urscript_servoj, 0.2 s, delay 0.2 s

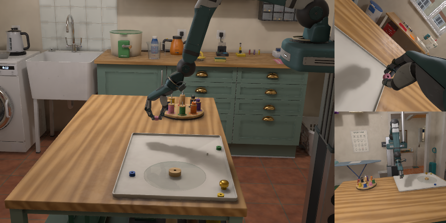R joints -2 65 99 -22 0, 629 31 966, 1 0 -100, 100 3 1, 13, tips 15 32 124, 25 59 125, 6 61 125. Torso joints 911. Base. Camera 399 1516 1469, 12 -94 -31, -99 -13 2
servoj([-0.0275, 1.1326, 1.7365, -0.3793, 0.0020])
rq_move(221)
set_thumb([0.015, 0.032, 0.124])
set_index([0.025, 0.059, 0.125])
set_middle([0.006, 0.061, 0.125])
set_torso([0.911])
set_base([0.000, 0.000, 0.0000])

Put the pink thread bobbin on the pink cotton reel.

servoj([0.1626, 1.1041, 1.7634, -0.3702, -0.0056])
rq_move(254)
set_thumb([0.016, 0.042, 0.121])
set_index([0.023, 0.053, 0.123])
set_middle([0.006, 0.056, 0.123])
set_base([0.000, 0.000, -0.0001])
